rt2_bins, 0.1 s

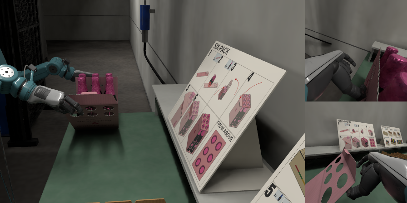R 498 -222 185, 53 39 -75, 73 -67 17, 44, tips 15 6 120, 16 88 121, 6 44 74. L 555 204 129, 55 -57 -61, -72 -70 0, 45, tips 14 -5 116, 15 -87 121, 6 -43 74. Base. Camera 637 -1151 540, 12 94 -33, 99 -13 2

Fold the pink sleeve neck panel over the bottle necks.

0 128 141 141 133 128 130 137 128 128 128 128 128 128 128 128 128 128 128 128 128 128 128 120 128 128 128 128 128 128 128 128 128 128 128 128
